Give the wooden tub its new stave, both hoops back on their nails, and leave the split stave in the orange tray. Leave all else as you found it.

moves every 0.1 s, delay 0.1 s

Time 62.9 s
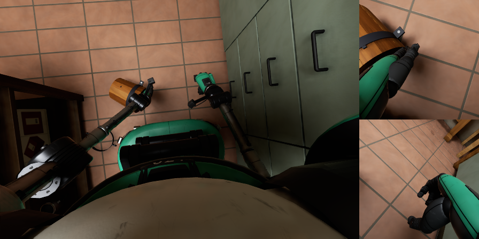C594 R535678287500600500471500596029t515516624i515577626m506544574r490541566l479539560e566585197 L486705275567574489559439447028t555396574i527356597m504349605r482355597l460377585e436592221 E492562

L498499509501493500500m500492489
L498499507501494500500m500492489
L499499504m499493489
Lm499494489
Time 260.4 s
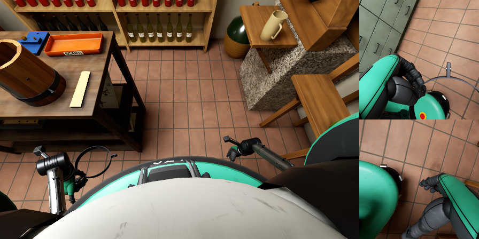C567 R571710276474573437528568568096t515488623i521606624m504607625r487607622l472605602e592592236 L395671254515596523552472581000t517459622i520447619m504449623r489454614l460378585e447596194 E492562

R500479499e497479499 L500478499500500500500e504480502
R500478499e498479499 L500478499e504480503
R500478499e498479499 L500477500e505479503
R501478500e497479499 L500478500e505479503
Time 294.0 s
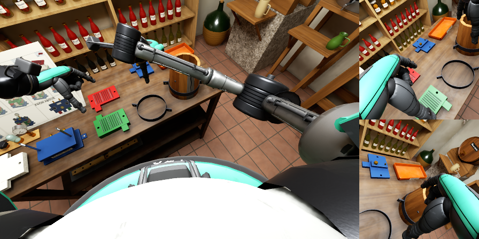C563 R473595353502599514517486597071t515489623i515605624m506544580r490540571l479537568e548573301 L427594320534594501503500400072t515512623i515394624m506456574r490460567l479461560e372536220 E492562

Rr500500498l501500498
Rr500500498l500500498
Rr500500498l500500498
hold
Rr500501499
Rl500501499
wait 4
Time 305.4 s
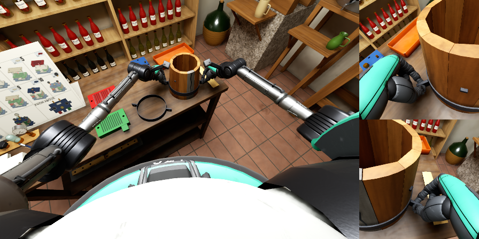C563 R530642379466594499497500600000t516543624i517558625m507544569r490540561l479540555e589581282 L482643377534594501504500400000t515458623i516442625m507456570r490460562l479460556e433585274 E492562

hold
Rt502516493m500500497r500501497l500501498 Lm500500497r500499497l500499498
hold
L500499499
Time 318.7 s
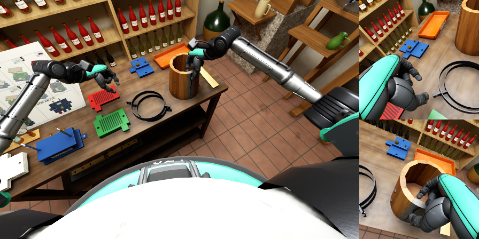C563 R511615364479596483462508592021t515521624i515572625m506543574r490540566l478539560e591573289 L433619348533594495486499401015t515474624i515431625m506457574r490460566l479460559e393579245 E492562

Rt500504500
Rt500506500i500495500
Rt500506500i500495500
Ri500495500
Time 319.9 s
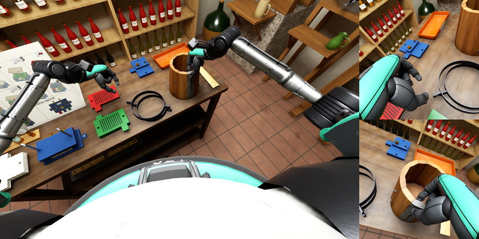C563 R511615364479596483462508592002t515534625i516559626m506543574r490540566l478539559e591573289 L433619348533594495486499401015t515474624i515431625m506457574r490460566l479460559e393579245 E492562

Rt502517494m500500497r500500497
R500499500499500499500m500500497r500500497l500500498
R500499499497500499500i503484494m500500497l501500498
R500499499496500498500m500500497r500500497l501501498
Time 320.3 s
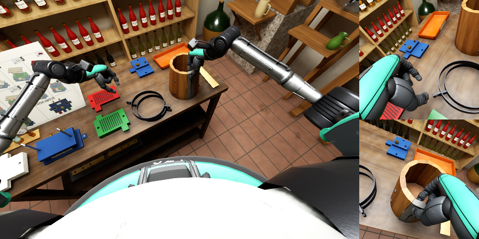C563 R511615364479596483462509592000t515536624i516558625m506543570r490540562l479539556e590573289 L433619348533594495486499401015t515474624i515431625m506457574r490460566l479460559e393579245 E492562

R501500499496500498500m500500497r500500497l500501498
R500500499496500498500e497495506
R500501499496500498500m500500497r499501497l500500498
R501500499497500499500
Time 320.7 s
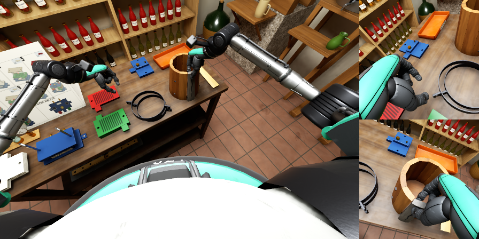C563 R512616364481596477462515591000t515536624i517558625m507544567r491540559l479540554e589572291 L433619348533594495486499401015t515474624i515431625m506457574r490460566l479460559e393579245 E492562

R501500499497500499500m500500497l500501498
R501499499498500499500
R500498499498500499500m500501498r500501499
R500497499498500499500
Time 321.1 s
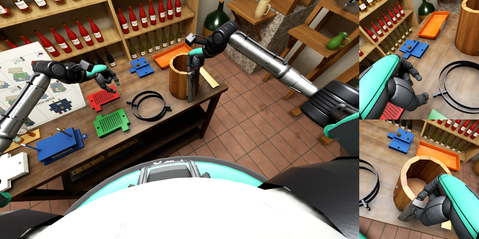C563 R512616363483595473463519591000t515536624i517558625m507544564r490541557l478541552e588571292 L433619348533594495486499401015t515474624i515431625m506457574r490460566l479460559e393579245 E492562

R500496499
R500495500499500500500t503517494m500501500r500502499
R501491499
R501485499500500500500
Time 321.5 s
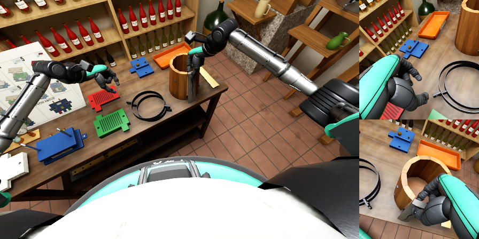C563 R512614363484594471463521590001t515536624i517558625m507545563r490542556l478541551e588571293 L433619348533594495486499401015t515474624i515431625m506457574r490460566l479460559e393579245 E492562

R503481494501500500500
R505481487
R513483481503500500500
R522485481506500500500
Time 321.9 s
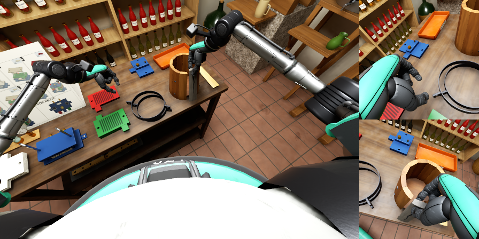C563 R513608360484595472463520591001t515536624i517558625m507545563r490543556l478541551e591569292 L433619348533594495486499401015t515474624i515431625m506457574r490460566l479460559e393579245 E492562

R535486484510501500500
R547488489514502500500
R553489495517503499500
R552490503519503498500
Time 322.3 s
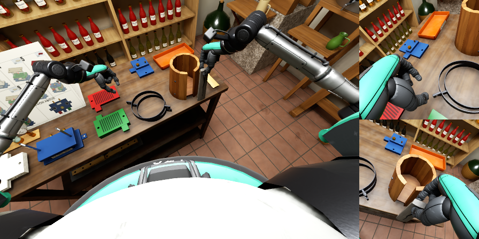C563 R526602355483598486465508593001t516536624i517558625m507545563r490543556l478541551e606564281 L433619348533594495486499401015t515474624i515431625m506457574r490460566l479460559e393579245 E492562

R546493513519503498500
R540495524518503499500
R534498534518503499500
R530500540518503498500
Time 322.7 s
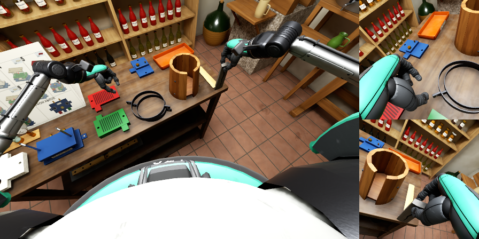C563 R545599360486598513469483593001t516536624i517558625m507545563r490543556l478541551e618554269 L433619349533594495486500401015t515474624i515431625m506457574r490460566l479460559e393579245 E492562

R524501537515503498500
R516500528511502499500
R508500516507501500500
R503500506
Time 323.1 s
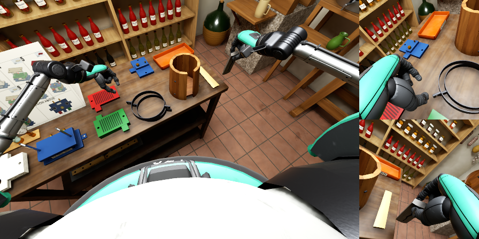C563 R555599375488594533471465589001t516536624i517558625m507545563r490543556l478541551e617556268 L433619348533594495486499401015t515474624i515431625m506457574r490460566l479460559e393579245 E492562

hold
hold
R500500500
L500500500 B500497503
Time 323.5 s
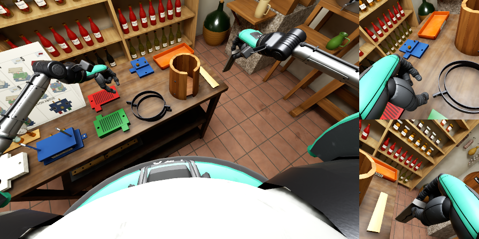C563 R556599377488593535472463588001t516536624i517558625m507545563r490543556l478541551e617557268 L433619348533594495486499401015t515474624i515431625m506457574r490460566l479460559e393579245 E492562

B500494506
B499490509
B499487511
B499483514
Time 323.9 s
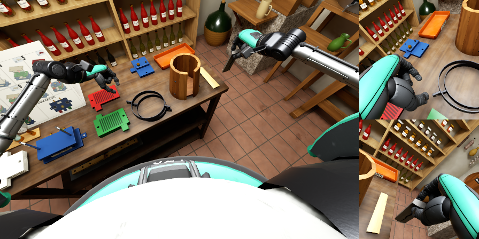C563 R556599377489593535472463588001t516536624i517558625m507545563r490543556l478541551e618557268 L433619348533594495486499401015t515474624i515431625m506457574r490460566l479460559e393579245 E492562

Rt504516494 B499481517
B498477520
B498474524
B498471526
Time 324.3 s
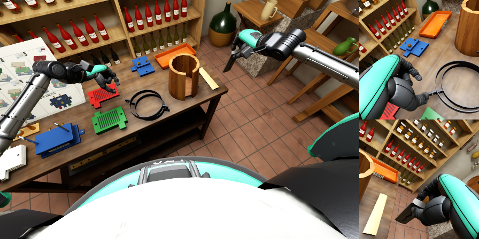C563 R556599377488593535472463588001t517536624i517558625m507545563r490543556l478541551e617557268 L433619348533594495486499401015t515474624i515431625m506457574r490460566l479460559e393579245 E492562

B499468529
B498464531
Rt500516495 B498462534
B498460536
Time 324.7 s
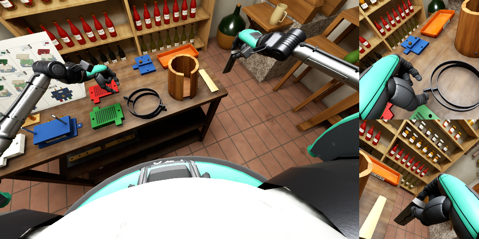C563 R556599377489593535472463588001t518536624i517558625m507545563r490543556l478541551e618557269 L433619349533594495486500401015t515474624i515431625m506457574r490460566l479460559e393579245 E492562

B499457539
B498454541
B498452543
B498449545
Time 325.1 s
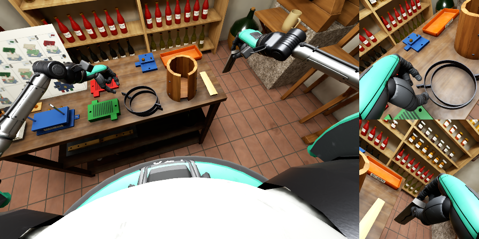C563 R556599377489593535472463588001t517536624i517558625m507545563r490543556l478541551e618557268 L433619349533594495486499401015t515474624i515431625m506457574r490460566l479460559e393579245 E492562

B498447547
B498446548
B498445550
B498442551
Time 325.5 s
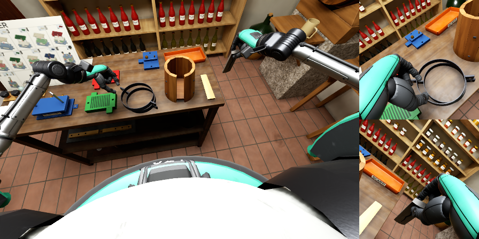C563 R556599377488593535472463588001t517536624i517558625m507545563r490543556l478541551e617557269 L433619349533594495486500401015t515474624i515431625m506457574r490460566l479460559e393579245 E492562

B498441553
B498440553
B498439555
B498437555
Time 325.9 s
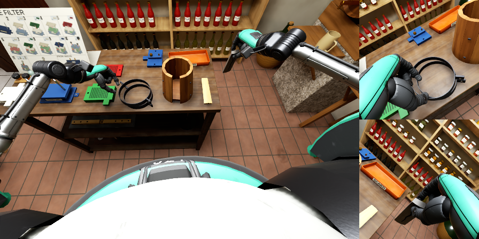C563 R556599377488593535472463588001t517536624i517558625m507545563r490543556l478541551e617557269 L433619349533594495486500401015t515474624i515431625m506457574r490460566l479460559e393579245 E492562

B499437556
B498437556
B498437557
B498436557
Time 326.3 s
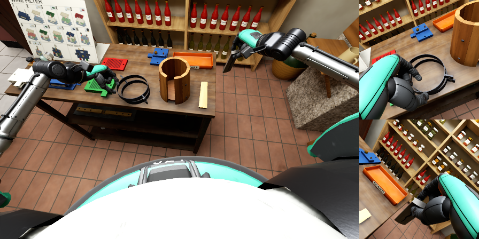C563 R556599377488593535472463588001t517536624i517558625m507545563r490543556l478541551e617557269 L433619349533594495486500401015t515474624i515431625m506457574r490460566l479460559e393579245 E492562

B499436556
B498437556
B498438556
B498438556
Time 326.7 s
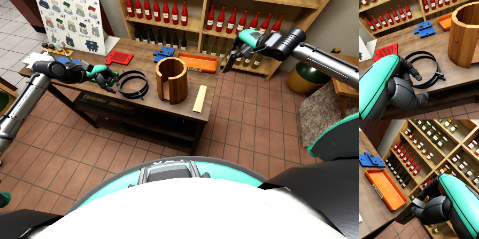C563 R556599377488593535472463588001t517536624i517558625m507545563r490543556l478541551e617557269 L433619349533594495486500401015t515474624i515431625m506457574r490460566l479460559e393580245 E492562

B498438555
B498439554
B498441552
B498443551
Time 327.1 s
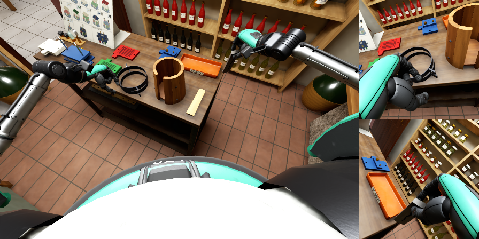C563 R556599377488593535472463588001t517536624i517558625m507545563r490543556l478541551e617557269 L433619349533594495486500401015t515474624i515431625m506457574r490460566l479460559e393579245 E492562

B498444550
B499445549
B498447547
B498449545
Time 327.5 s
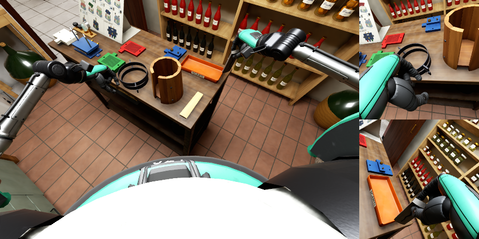C563 R556599377488593535472463588001t517536624i517558625m507545563r490543556l478541551e617557269 L433619349533594495486500401015t515474624i515431625m506457574r490460566l479460559e393579245 E492562

B498451543
B499454541
B498457539
B498459537
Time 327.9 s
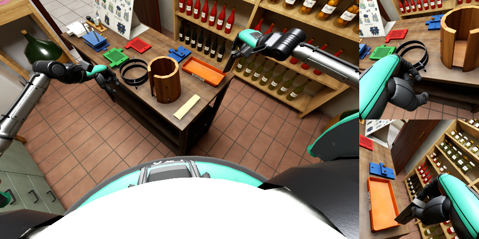C563 R556599377488593535472463588001t517536624i517558625m507545563r490543556l478541551e617557269 L433619349533594495486499401015t515474624i515431625m506457574r490460566l479460559e392579245 E492562

B498461535
B498464532
B498467529
Rt500515495i502482493 B498470527
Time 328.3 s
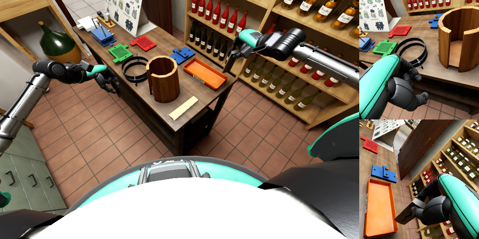C563 R556599377488593535472463588001t517536624i517558625m507545563r490543556l478541551e617557268 L433619348533594495486499401015t515474624i515431625m506457574r490460566l479460559e393579245 E492562

B499473524
B499477521
B499480518
B499483515
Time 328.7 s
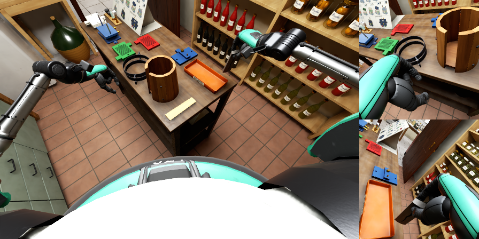C563 R556599377488593535472463588001t516536624i516558625m507545563r490543556l478541551e617557268 L433619348533594495486499401015t515474624i515431625m506457574r490460566l479460559e393579245 E492562

B499486512
B499490509
R499499500 B499493506
B500496503
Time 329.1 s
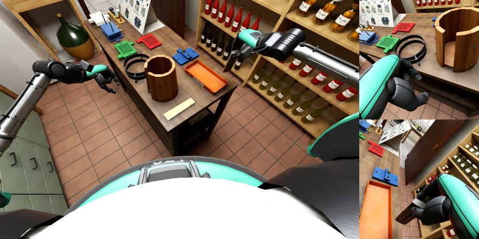C563 R556599377488593535472463588001t516536624i516558625m507545563r490543556l478541551e617557268 L433619348533594495486499401015t515474624i515431625m506457574r490460566l479460559e392579245 E492562

hold
hold
hold
hold
